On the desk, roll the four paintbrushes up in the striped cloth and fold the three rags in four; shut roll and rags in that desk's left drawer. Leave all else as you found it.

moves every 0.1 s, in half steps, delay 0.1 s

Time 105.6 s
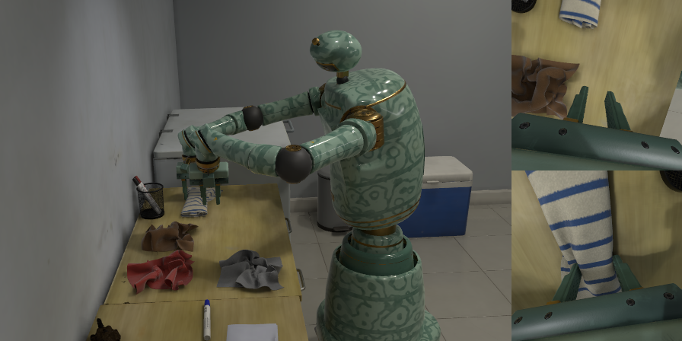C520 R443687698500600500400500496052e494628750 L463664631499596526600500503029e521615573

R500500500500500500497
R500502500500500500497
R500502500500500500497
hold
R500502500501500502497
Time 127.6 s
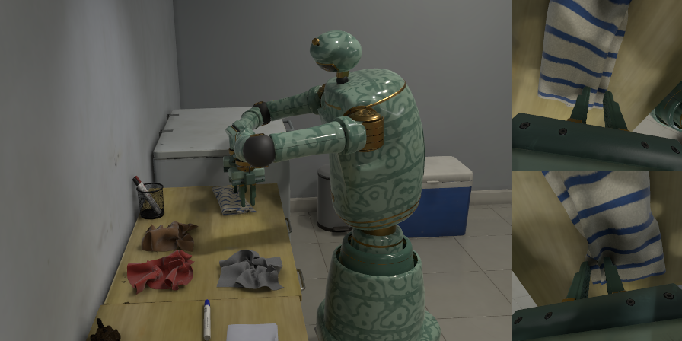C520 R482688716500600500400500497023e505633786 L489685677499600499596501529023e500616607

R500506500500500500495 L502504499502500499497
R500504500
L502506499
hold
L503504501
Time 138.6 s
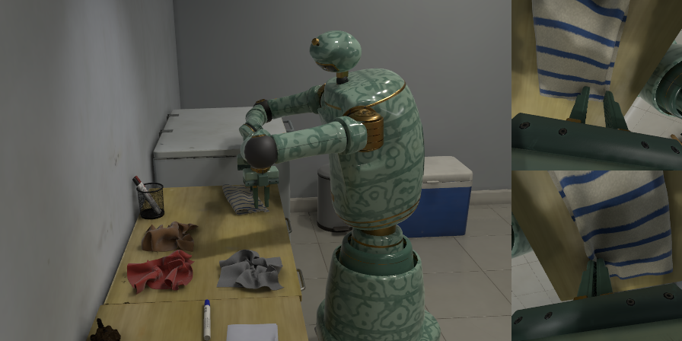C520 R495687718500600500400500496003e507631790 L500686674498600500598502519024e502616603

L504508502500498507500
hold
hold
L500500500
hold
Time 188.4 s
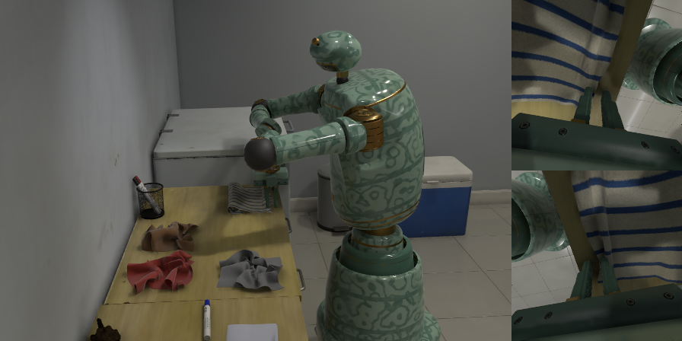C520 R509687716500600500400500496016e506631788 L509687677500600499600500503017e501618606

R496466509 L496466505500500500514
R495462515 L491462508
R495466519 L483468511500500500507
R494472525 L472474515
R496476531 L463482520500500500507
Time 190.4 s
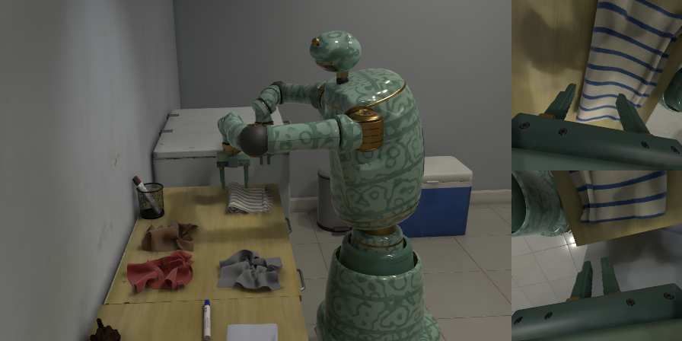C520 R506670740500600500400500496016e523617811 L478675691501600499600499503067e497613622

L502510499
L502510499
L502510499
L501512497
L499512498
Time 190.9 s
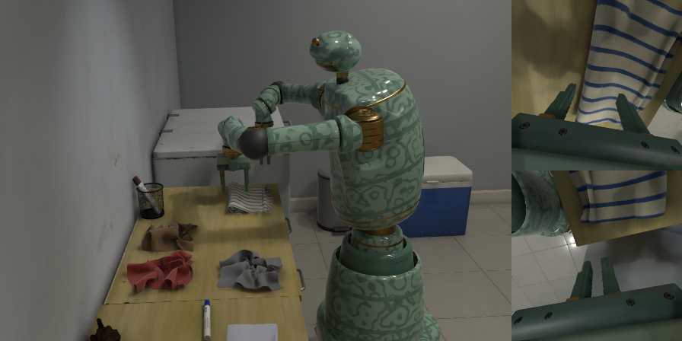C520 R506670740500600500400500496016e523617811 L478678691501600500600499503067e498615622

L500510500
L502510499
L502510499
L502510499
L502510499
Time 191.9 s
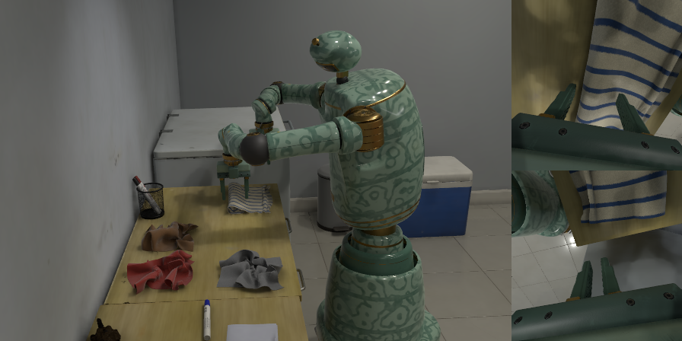C520 R506670740500600500400500496016e523617811 L478685690501600499600499503067e498619621

L502510499
L502510499
L502510499
L501508497
L499504498
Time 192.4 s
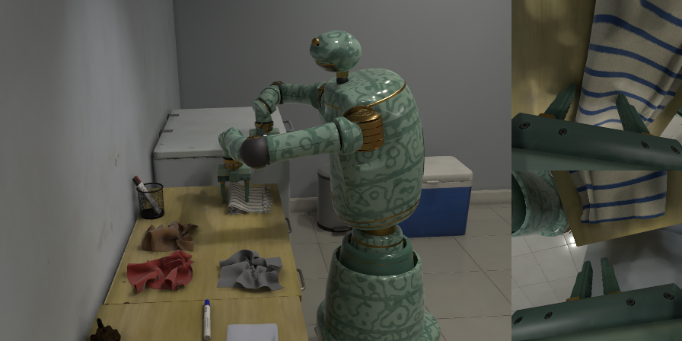C520 R506670740500600500400500496016e523617811 L478688690501600499600499503067e498621621

L500502500
hold
hold
L502498499501500502496
hold
hold
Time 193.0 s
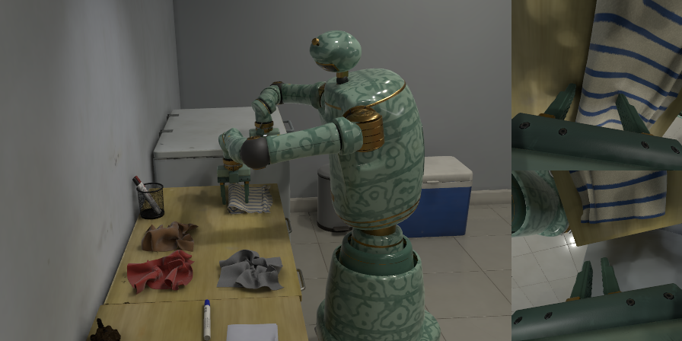C520 R506670740500600500400500496016e523617811 L478688690500600500600500503067e498622621

L500500500500500500496
hold
hold
L503498501500500500496
hold
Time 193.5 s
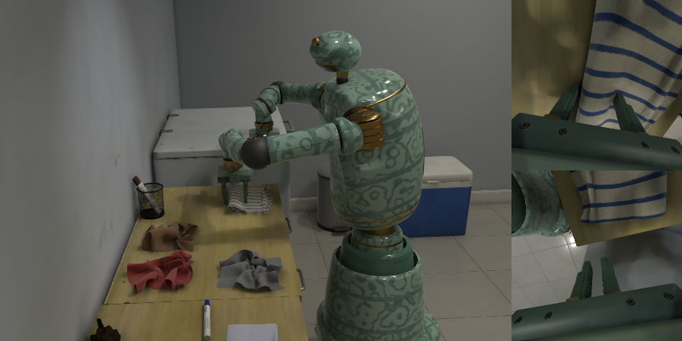C520 R506670740500600500400500496016e523617811 L478688690500600500600500503059e498622621

L500498500500500500496
hold
L500498500500500500497
hold
L502500499500500500496
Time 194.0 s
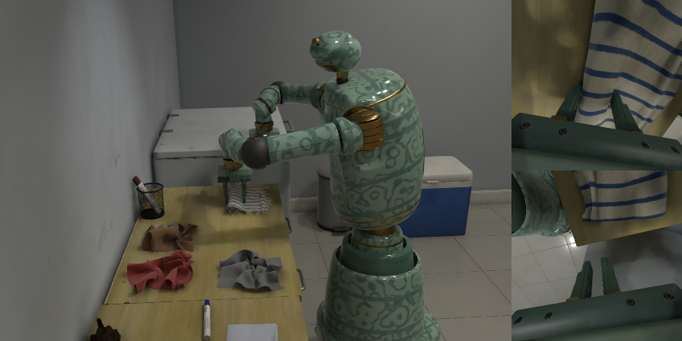C520 R506670740500600500400500496016e523617811 L478688690500600500600500503048e498622621

hold
L502500499500500500496
hold
L500500500498500501497
hold
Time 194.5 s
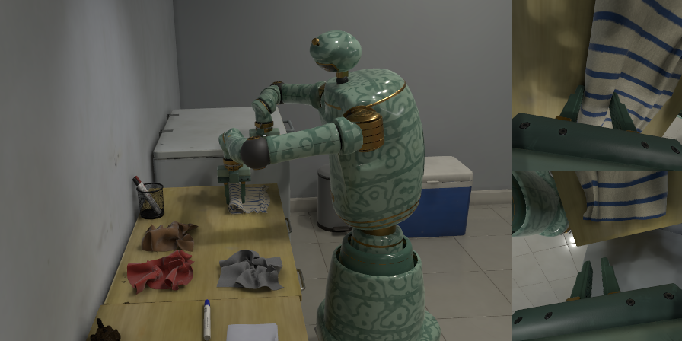C520 R506670740500600500400500496016e523617811 L478688690500600500600500503041e498622621

hold
L502500499500500500496
hold
hold
hold
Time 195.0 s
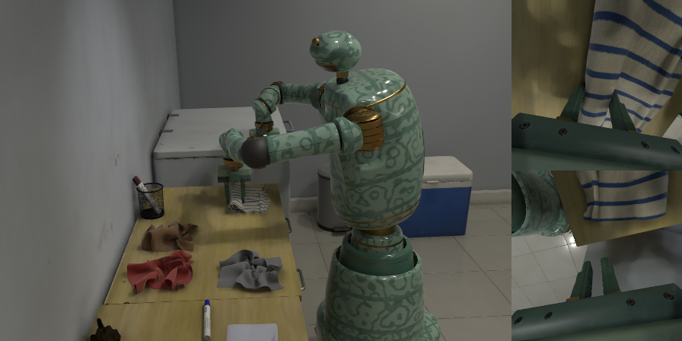C520 R506670740500600500400500496016e523617811 L478688690500600499600500502040e498622621

hold
hold
hold
hold
hold
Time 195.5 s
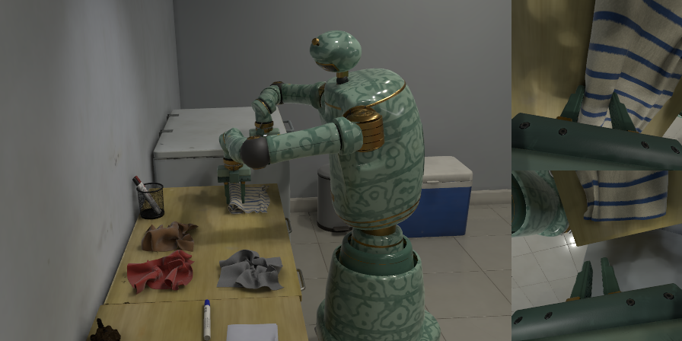C520 R506670740500600500400500496016e523617811 L478688690500600499600500503040e498622621

hold
hold
hold
hold
hold
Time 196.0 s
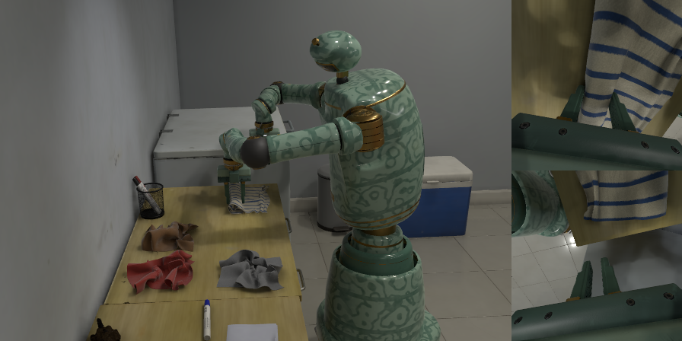C520 R506670740500600500400500496016e523617811 L478688690500600499600500503040e498622621

hold
hold
hold
hold
hold
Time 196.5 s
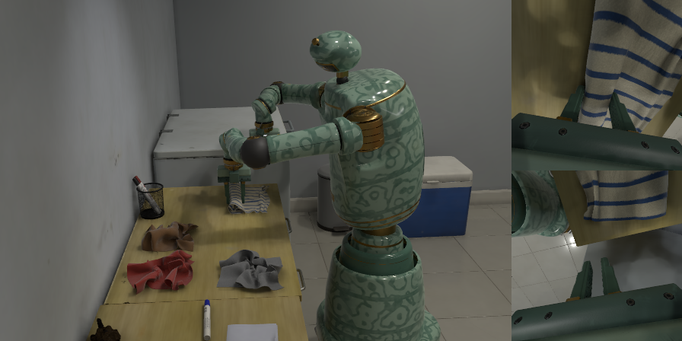C520 R506670740500600500400500496016e523617811 L478688690500600499600500503040e498622621

hold
hold
hold
hold
hold
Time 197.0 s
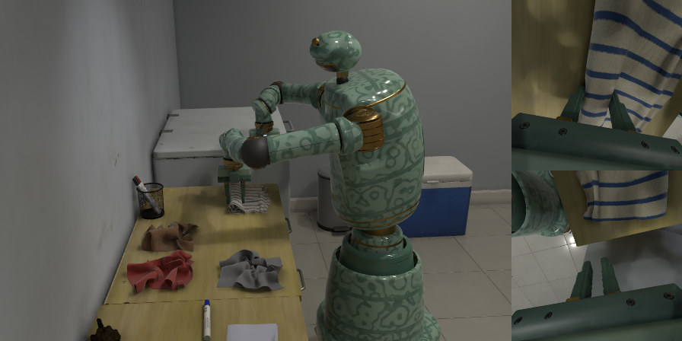C520 R506670740500600500400500496016e523617811 L478688690500600499600500503040e498622621

L501500502502500499492
hold
L500500500500498500492
hold
L502498499500500500492
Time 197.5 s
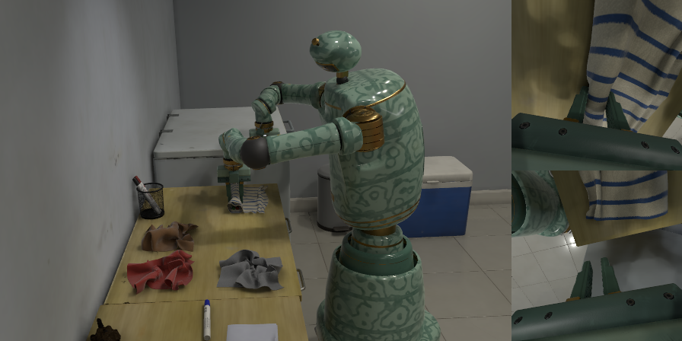C520 R506670740500600500400500496016e523617811 L478688690500600500600500503028e498622621

hold
hold
hold
hold
L500500500498500501492
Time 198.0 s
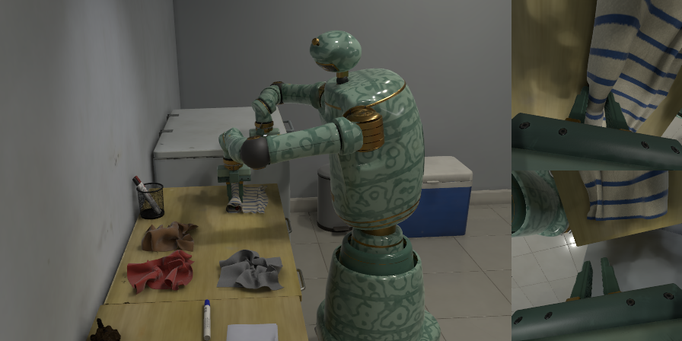C520 R506670740500600500400500496016e523617811 L478688690501600500600499503026e498622621

L500498500500500500505
L500496500500500500500
L500490500
L502484499
L502478499500498500505
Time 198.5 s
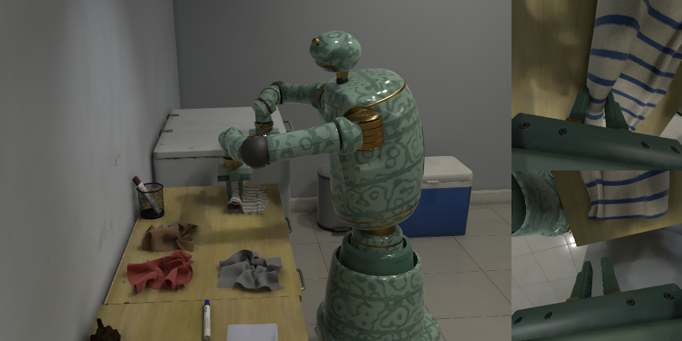C520 R506670740500600500400500496016e523617811 L478686690500600499600500503025e498621621

L502474499501496497500
L504470500501494497500
L504466500501492497500
L503464498500492496500
L503464498500494496500
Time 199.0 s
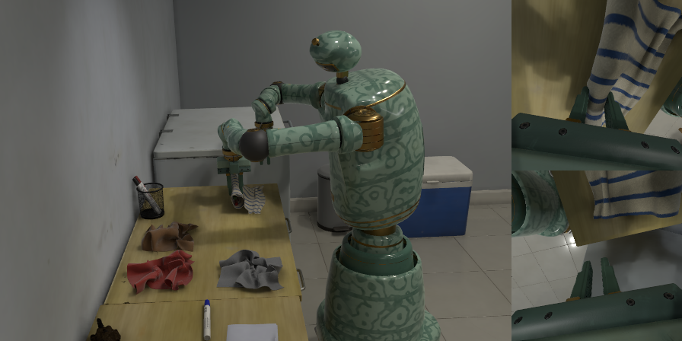C520 R506670740500600500400500496016e523617811 L479679690503600500600497508025e498616620

R500498500499502498500 L504464500500494496500
R499496498501506497500 L504464500500492496500
R496492498500510493503 L503466498501492494500
R494488494500514488500 L503468498501490494500
R493484493499520484506 L503472498501486490500
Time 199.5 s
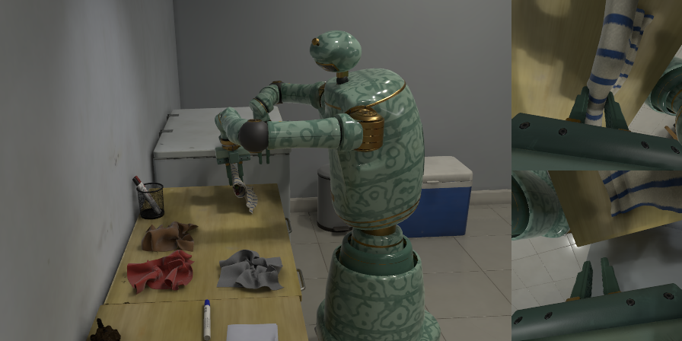C520 R505669740504600500400504502016e522617810 L480670689507600501599493515025e498609620

R490480492498524482500 L503476498502484485500
R490480492496524482509 L505480497505480481500
R489480490496526482500 L506480499508478479500
R492480491496526482503 L506482499507478477500
R490478492496526482500 L505484497509476476500
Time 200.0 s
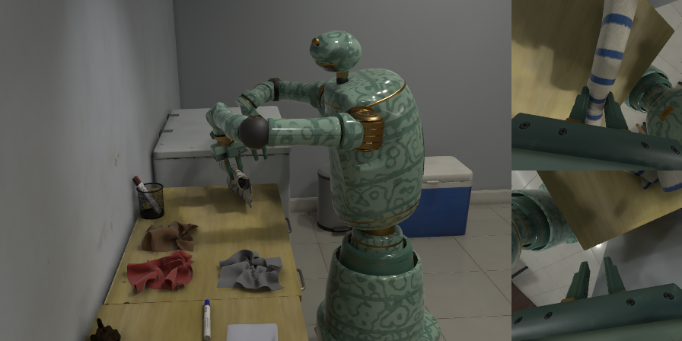C520 R502664738521598495405522524028e519613808 L481664689523597507592476532025e498606618

R490480492494526483503 L503484498510476478500
R491480489491526482500 L503482498511476479500
R489478490491524482503 L505482497512476478500
R490478492491524482500 L506484499512478478500
R492480491489526483503 L504484500513478480500
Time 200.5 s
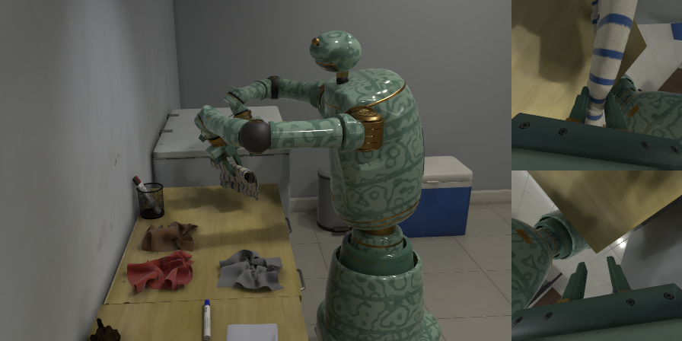C520 R499658735535592482419539543034e518611807 L482660688539589524575454547025e499608614

R490482492488526484500 L502482499515476482500
R489480490488526484503 L503482498516476481500
R488480488489526486500 L503482498516476481500
R487482487489524486504 L503482498516478481500e513530464
R487484482487524487500 L504484500517478482500e515538463
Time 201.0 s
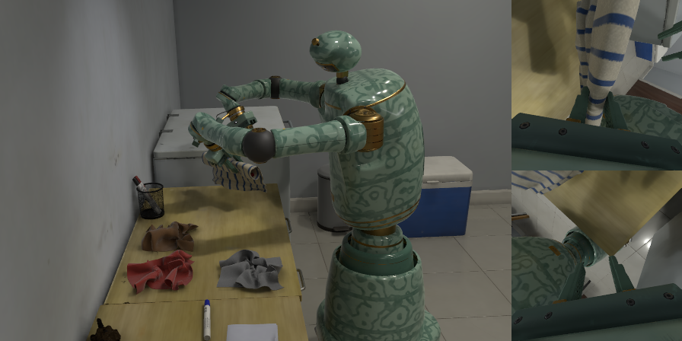C520 R496653732542583463438556555044e519611809 L482655688546576546554435554025e501612605

R485484479485524488503 L504482500518476484500e517542463
R482484478485524488500 L503482498519476486500e520546464
R483486476484522489503 L502482496519478486505e522544463
R481488477485522491500 L503482498519478486500
R481486477485524491504 L502482499522476486500
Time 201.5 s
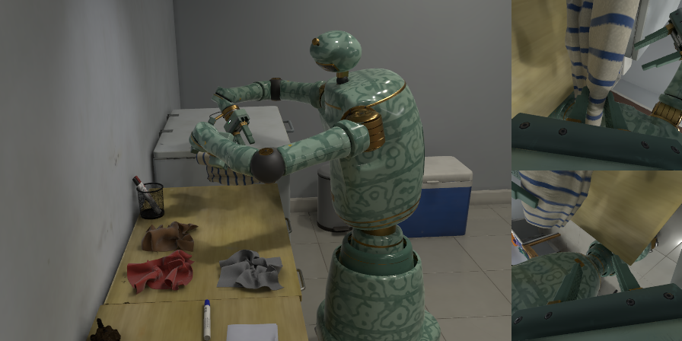C520 R491650726541571443459570558050e520613809 L483651687544559568531419550023e505623596

R484484477483524492500 L502482499521476489495
R484484477483522492503 L503482498523476491500
R481484477483522492500 L503482498524478490495
R481486477481524493503 L501482497523478491500e534542472
R482486478482524494500 L501482497524476493495e537540472
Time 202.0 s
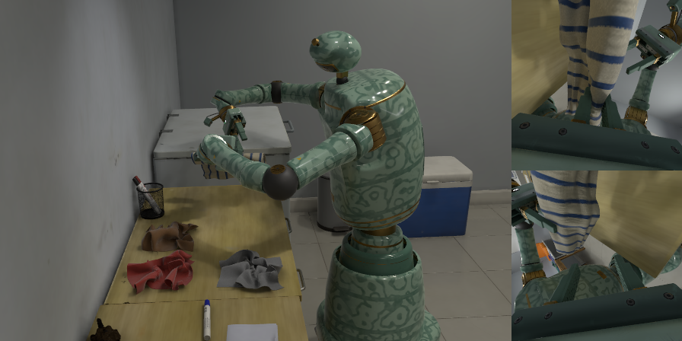C520 R485645720532558425478582553060e521616810 L483646687531539587513408537016e513632586

R484486477482522494504 L502482499525476494500
R483486476481522495500 L501482497525476494500
R481486477482524497503 L501482497525478494500
R482484478482524497500 L501482497524478497500
R483484476482524497503e512528504 L502482496525476499500
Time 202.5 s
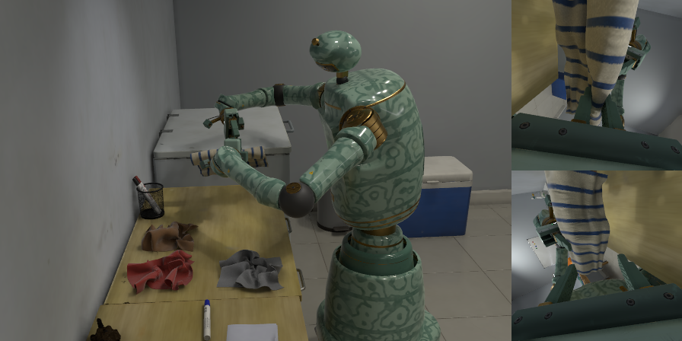C520 R480642714516542411492591542067e524620812 L483642686512516598502401516016e523641579

R483486476481522500500e513536502 L502482496525476499500
R487490482486518499500e510526501 L501486497521482499500e533536496
Le517522501
R499498498
R500498500498500501500
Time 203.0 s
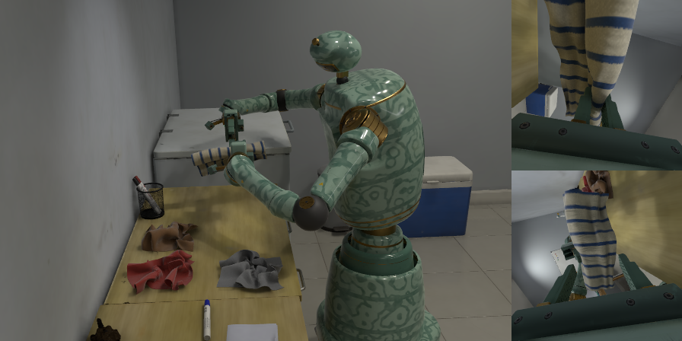C520 R477639709503532405499595532070e527626812 L483639685497500600500400500016e532650576

hold
hold
hold
hold
R500492488493502500500 L503492501500504500500
R498486478487502501496 L503486501500508500500
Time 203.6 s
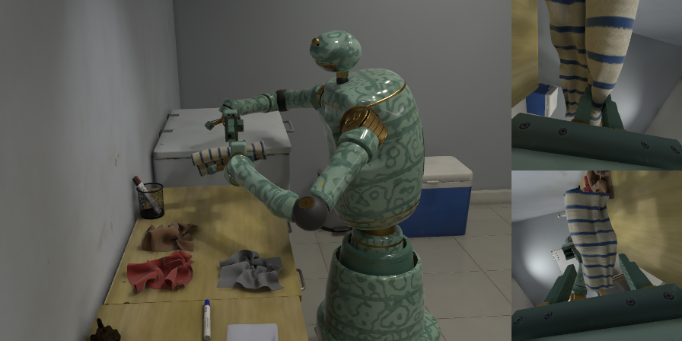C520 R477639709503531405499595531070e527626812 L483639685497501600500400501016e532650576

R498484473484502501500e492528486 L502484499500512500500
R498480473484502501500e493534485 L502484499500512500500e490504514
R499482472484502501500e495534484 L504484500501512502500e491508515
R498482473484504501496e495530484 L504486500501510502500e490506514
R498482473483504499500e495532484 L503484501500510500500e488504515
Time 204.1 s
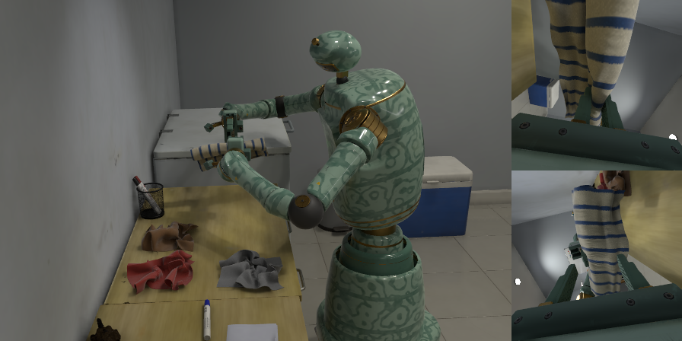C520 R476635703501517402499598517066e525633809 L484635685507501600500400501016e529650579

R498482473483504499500e496534482 L503484501500512500500e486504516
R499484475482502502500e496536479 L504484500500512500500e486502516
R500484474484502501500e495534477 L503486501500510500500e488502515
R499488472490502499500e492524479
R499494472497500499497e487516480
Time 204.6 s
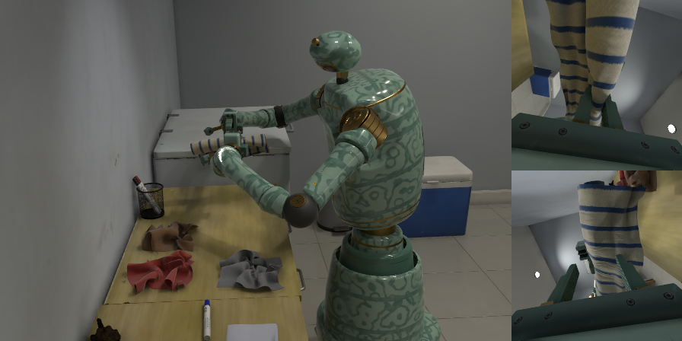C520 R475631695499502400500600502062e524642804 L484631685517501599500400501016e525650583

R499498472500500500500e486516478 L502498499
R501500471e488518477
R501500471
R501498471
R501498471
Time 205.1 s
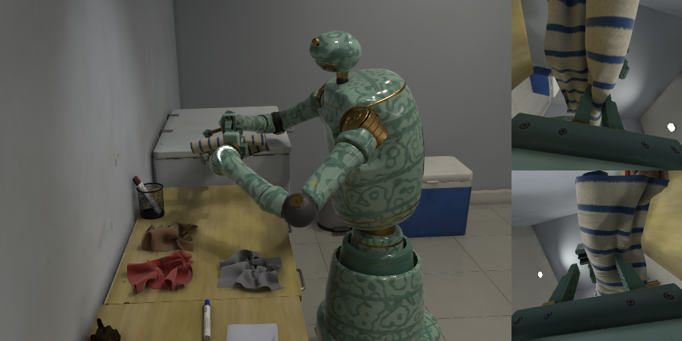C520 R475630688499500400500600500059e520646798 L484631685517501598500400501016e525650583

R499500472
R499500472
R499500472
R501498471
R500498474
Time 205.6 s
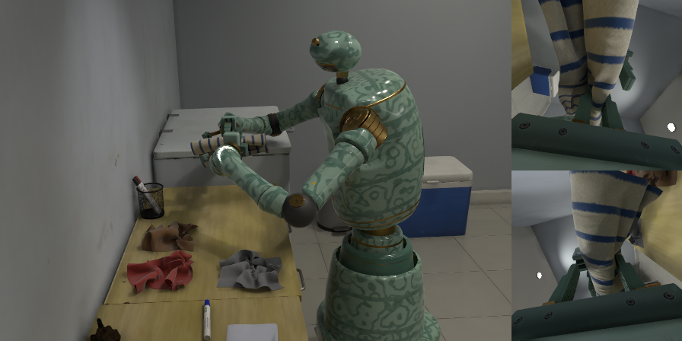C520 R475630680499500400500600500059e516646793 L484631685517501598500400501016e525650583

R501498483
hold
hold
hold
hold
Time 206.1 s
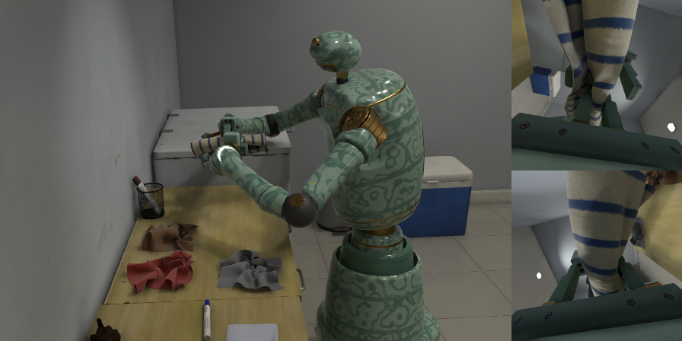C520 R475630676499500400500600500059e514646790 L484631685517501598500400501016e525650583

hold
R502500499500500500496
hold
R501500502500500500496
R501498502
R502498499500500500496
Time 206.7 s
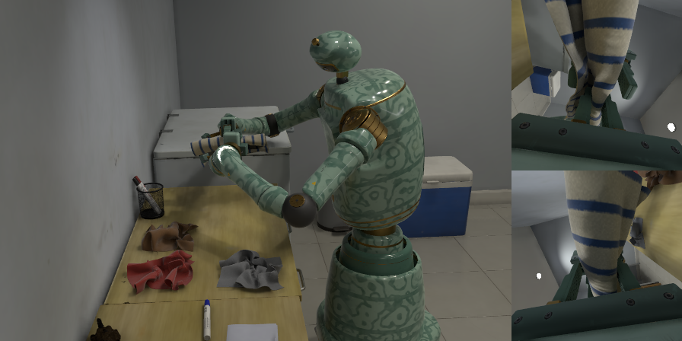C520 R475630676499500400500600500051e514646790 L484631685517501598500400501016e525650583

R502498499
hold
R501498502498500501496
hold
R502500499501500502496
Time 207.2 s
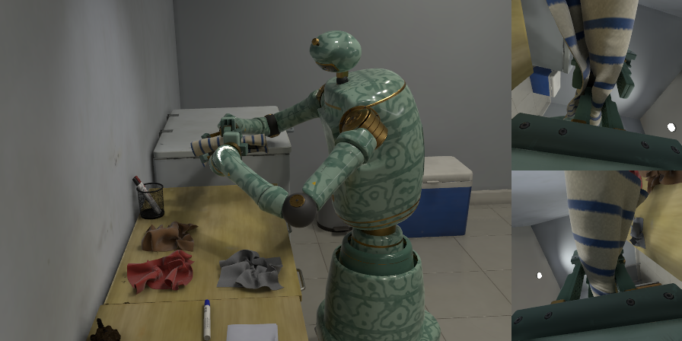C520 R475630676499500400500600500043e514647790 L484631685517501598500400501016e525650583

hold
R502498499500500500496
hold
R501498502500500500496
hold
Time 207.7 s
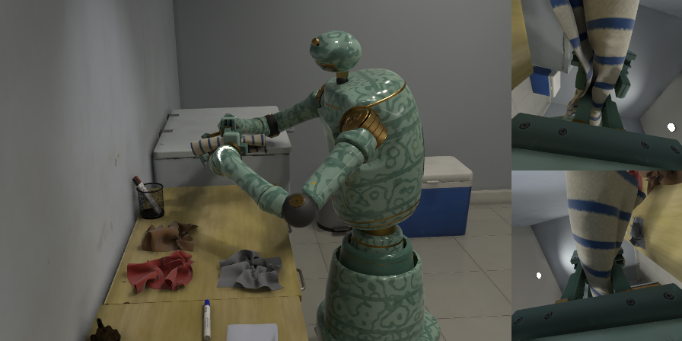C520 R475630676499500400500600500031e514647790 L484631685517501598500400501016e525650583

R502500499500500500496
R502500499
R502498499500500500496
hold
hold
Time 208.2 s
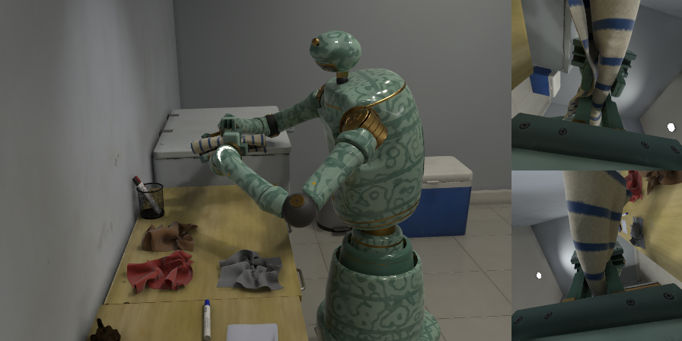C520 R475630676499500400500600500023e514647790 L484631685517501598500400501016e525650583

R500500500500500500496
hold
R503500501500500500496
hold
R502498499500500500496
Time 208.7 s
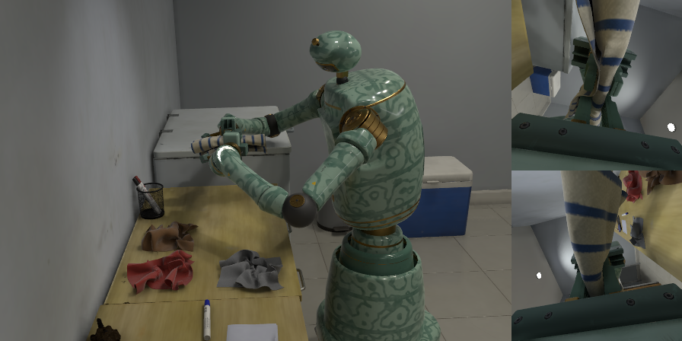C520 R475630676499500400500600500018e514647790 L484631685517501598500400501016e525650583

hold
hold
hold
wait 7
L501498502500502500510
L501498502500502500507
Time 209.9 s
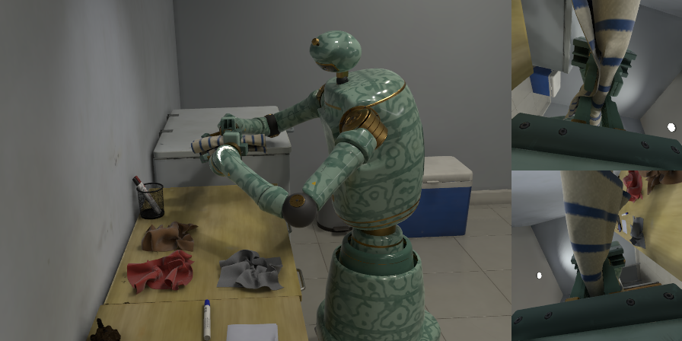C520 R475630676499500400500600500017e514647790 L484631685518501598500400501019e525650583

L502500499500500500500
L502500499
hold
hold
hold
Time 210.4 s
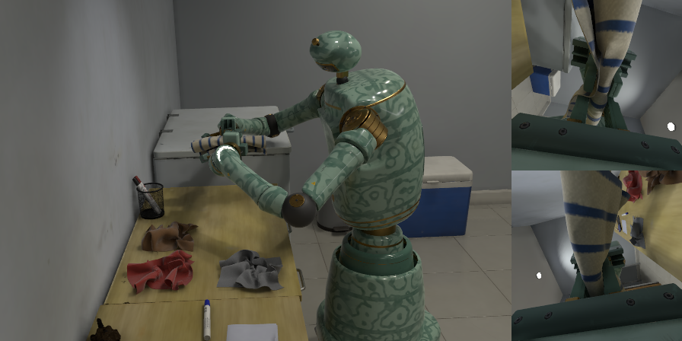C520 R475630676499500400500600500017e514647790 L484631685518501598500400501023e525650583

hold
hold
R501500502
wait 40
L502500499500500500506
hold
hold
